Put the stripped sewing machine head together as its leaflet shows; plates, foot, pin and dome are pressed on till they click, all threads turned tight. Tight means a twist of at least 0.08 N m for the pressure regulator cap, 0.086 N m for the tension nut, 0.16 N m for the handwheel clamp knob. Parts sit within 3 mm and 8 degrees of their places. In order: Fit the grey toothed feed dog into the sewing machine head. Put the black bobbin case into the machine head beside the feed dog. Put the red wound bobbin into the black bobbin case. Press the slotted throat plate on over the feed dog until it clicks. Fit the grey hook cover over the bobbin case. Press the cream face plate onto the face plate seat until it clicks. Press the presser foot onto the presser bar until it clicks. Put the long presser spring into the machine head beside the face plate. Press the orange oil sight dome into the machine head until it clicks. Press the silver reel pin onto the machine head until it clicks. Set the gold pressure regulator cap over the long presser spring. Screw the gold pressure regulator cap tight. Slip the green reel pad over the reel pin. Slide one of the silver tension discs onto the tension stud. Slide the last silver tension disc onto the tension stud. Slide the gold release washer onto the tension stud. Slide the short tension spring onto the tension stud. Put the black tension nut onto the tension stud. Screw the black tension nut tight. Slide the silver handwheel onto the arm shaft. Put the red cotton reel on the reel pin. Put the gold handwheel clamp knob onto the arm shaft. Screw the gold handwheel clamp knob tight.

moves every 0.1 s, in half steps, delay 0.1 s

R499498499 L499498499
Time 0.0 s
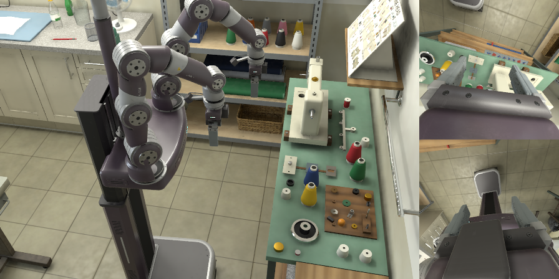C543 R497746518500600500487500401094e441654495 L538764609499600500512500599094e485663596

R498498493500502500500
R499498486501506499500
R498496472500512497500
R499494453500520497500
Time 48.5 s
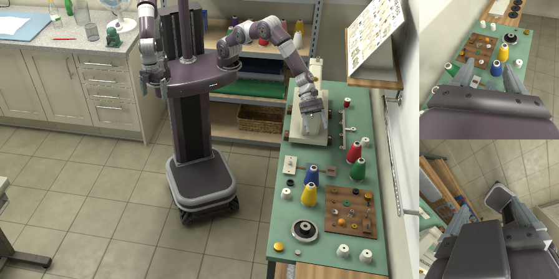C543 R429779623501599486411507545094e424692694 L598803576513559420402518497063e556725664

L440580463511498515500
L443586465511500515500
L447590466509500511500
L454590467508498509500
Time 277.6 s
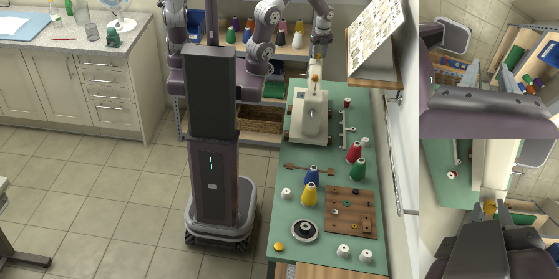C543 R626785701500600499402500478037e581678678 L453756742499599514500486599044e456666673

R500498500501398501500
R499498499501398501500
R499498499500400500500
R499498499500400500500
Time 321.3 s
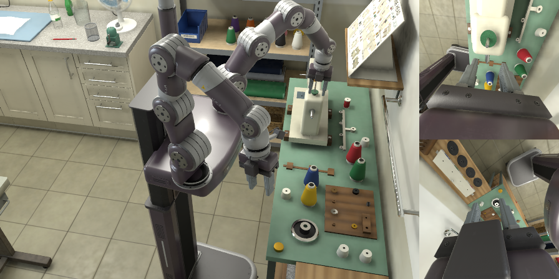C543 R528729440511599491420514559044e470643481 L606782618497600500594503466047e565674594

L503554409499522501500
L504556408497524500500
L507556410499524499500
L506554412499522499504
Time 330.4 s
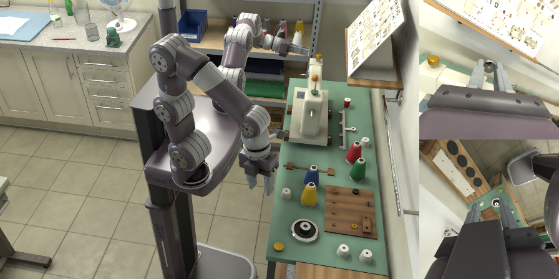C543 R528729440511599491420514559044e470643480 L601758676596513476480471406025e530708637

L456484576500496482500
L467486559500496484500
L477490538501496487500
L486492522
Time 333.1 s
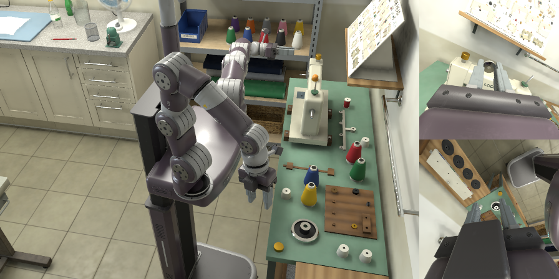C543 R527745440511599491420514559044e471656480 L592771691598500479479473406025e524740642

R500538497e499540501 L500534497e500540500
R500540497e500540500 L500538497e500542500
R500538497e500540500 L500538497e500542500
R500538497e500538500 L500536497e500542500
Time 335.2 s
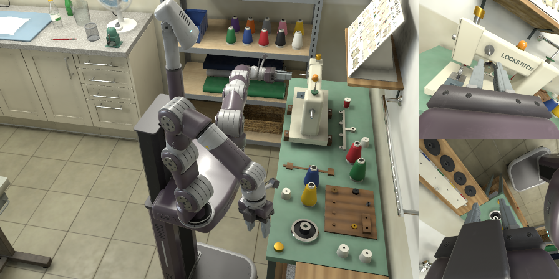C543 R528779440511599491420514559044e470693480 L592805691598500479479473406025e524774642

L503500500
L503500500
hold
hold
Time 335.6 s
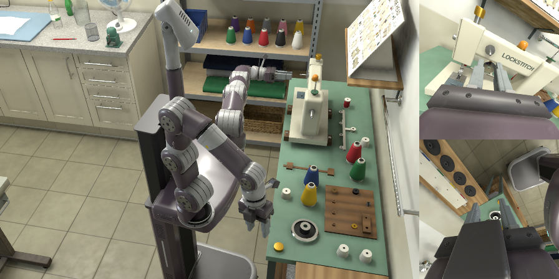C543 R528779440511599491420514559044e470693480 L592805691598500479479473406025e524776642

hold
L510494495
L522488493
L531486492
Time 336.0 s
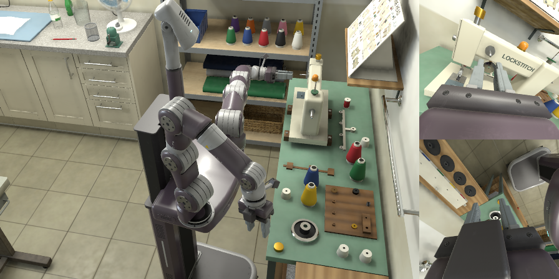C543 R527779440511599491420514559044e470693480 L595804691598500479480473406025e525775642

L532486491501500501500
L525490493
L517494493
hold
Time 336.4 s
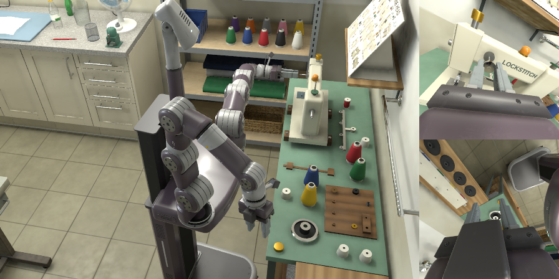C543 R528779440511599491420514559044e470693480 L600802690598501479480474406025e529773641

hold
hold
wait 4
L503498497
L505498497
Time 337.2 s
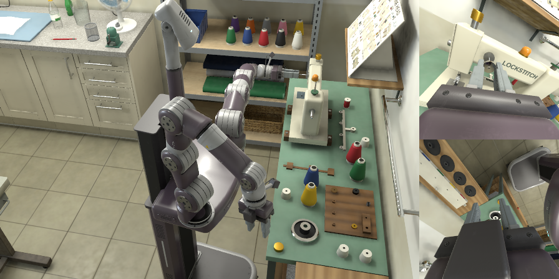C543 R528779440511599491420514559044e470693480 L600802690598501479480474406025e529773641

L507498495
L507498495
hold
hold
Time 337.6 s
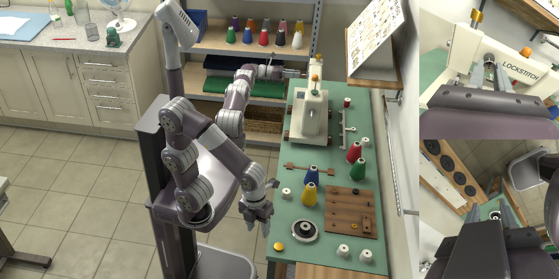C543 R528779440511599491420514559044e470693480 L602802690598501479480474406025e529773641

hold
L508498497
L518498495
L526498491
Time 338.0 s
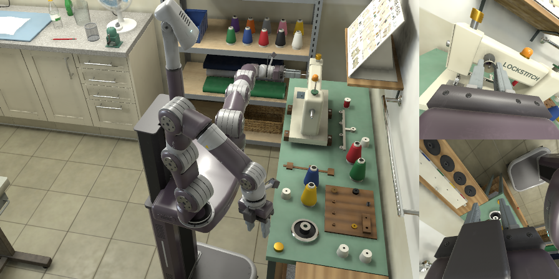C543 R527779440511599491420514559044e470693480 L604802689598501479480474406025e530774641

L529498491
L526498491
L521498492
L514498494
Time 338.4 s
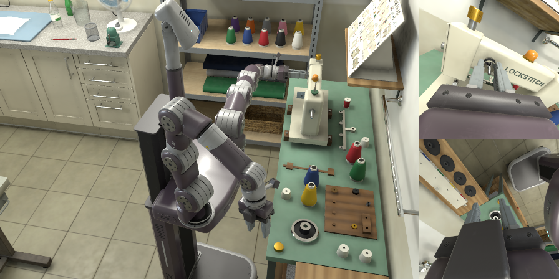C543 R528779440511599491420514559044e470693480 L609802688598501479480474406025e533774640

L510498495
hold
hold
hold
L500498497500500500510
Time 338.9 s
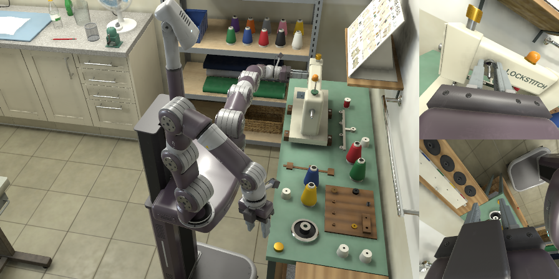C543 R528779440511599491420514559044e470693480 L611802688598501479480474406025e534775640

L500498497500500500509
hold
hold
L491498498
L480496501
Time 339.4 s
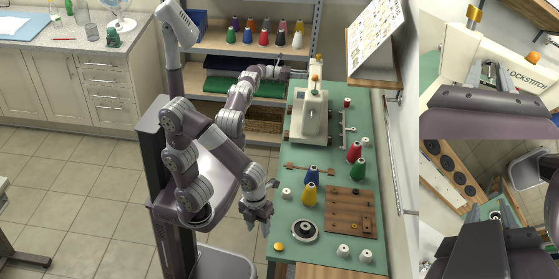C543 R528779440511599491420514559044e470693480 L611802688598501479480474406034e534775640

L463494505500500500510
L448488510500498500500
L462466507500492506512
L499432492501484517500
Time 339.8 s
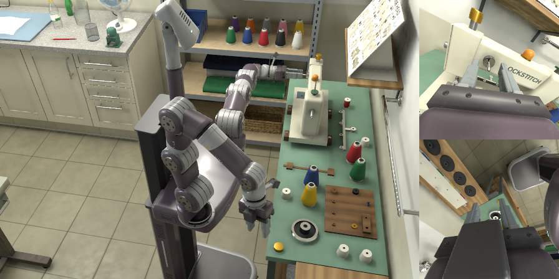C543 R528779440511599491420514559044e470693480 L602801690598501481482473405046e529767641

L530414473501480523500
L541414454501478523500
L545424441500478524504
L545436431500478524500
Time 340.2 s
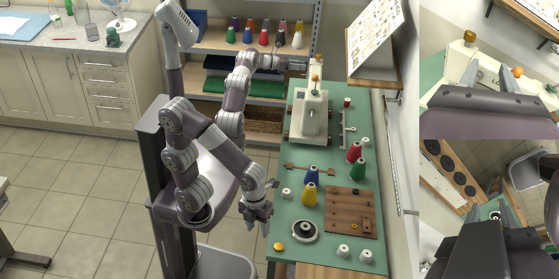C543 R528779440511599491420514559044e470693480 L608784683599516497501472404050e533734627

L545448422500478524500
L545458417500478524500
L543466412499480523503
L541472405499480523500
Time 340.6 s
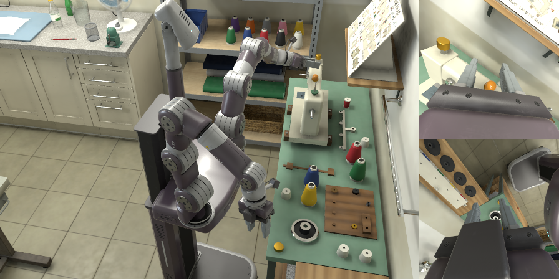C543 R528779440511599491420514559044e470693481 L618774667593533513522474406053e536714606

L538482403497480521500
L531492402496482523500
L525502399493482523500
L519512397493482523500
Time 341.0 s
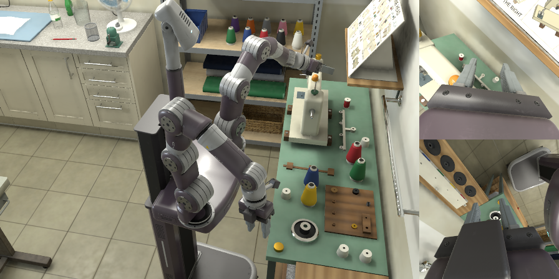C543 R528779440511599491420514559044e470693481 L627771646584549526540477411053e536704588

L512526396492482525504
L507538399490484523500
L500550401487486523500
L496558405487486523500
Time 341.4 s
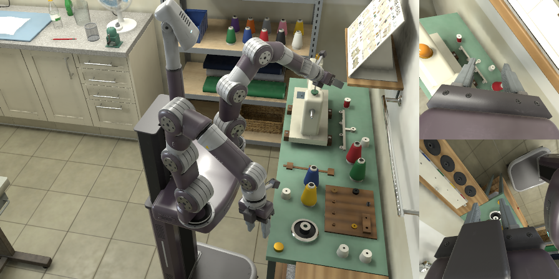C543 R528779440511599491420514559044e470693481 L629776626572562532554480418057e536702579

L493566408486486525500
L490570408484486524500
L489572410484488521500
L489574413484490521500
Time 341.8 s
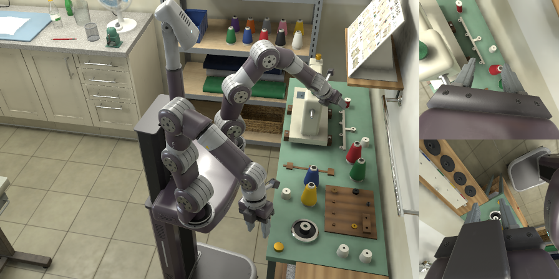C543 R528779440511599491420514559044e470693481 L628789606556577532566483427057e543702573

L489576416484490524500
L489576416483488522500
L491576417483488522500
L491578420483490522500
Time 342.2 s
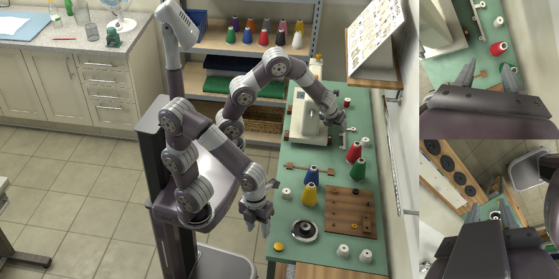C543 R528779440511599491420514559044e470693481 L626808585537589527576487437057e556708566

L491578420481490521500
L490578421483490519500
L491580420481490521500
L491580420480490520500
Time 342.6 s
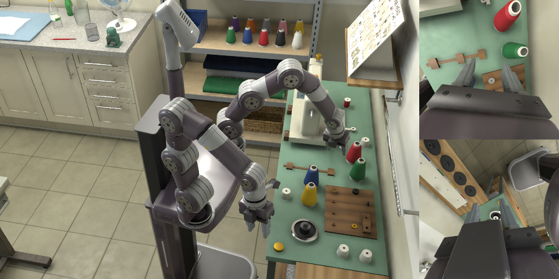C543 R528779440511599491420514559044e470693481 L624826567519596518583494444057e568719559

L491576425481490518500
L489572431483490517500
L489560443484492515500
L493542459488496511500
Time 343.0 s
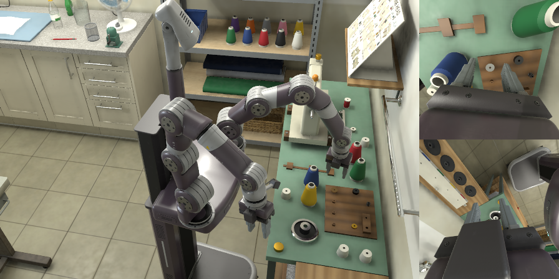C543 R528779440511599491420514559044e470693481 L622841552506600508587499451057e575729554

L496526475490498505500
L498516485493498502500
L498508493
hold
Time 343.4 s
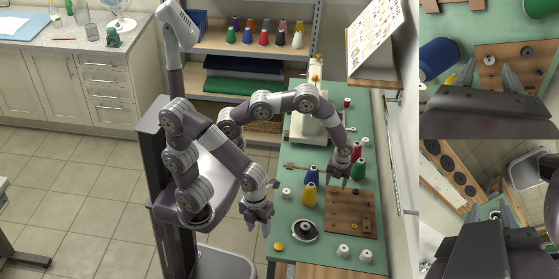C543 R528779440511599491420514559044e470693481 L621848545499600501589501453057e579735552

hold
hold
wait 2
L499498504
hold
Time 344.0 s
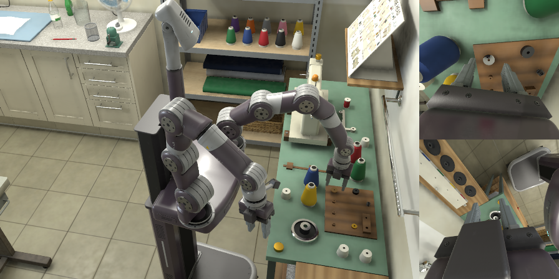C543 R528779440511599491420514559044e470693481 L621848545499600501588501453057e579735552

hold
hold
L497508500500500500488
L497520500500500500485
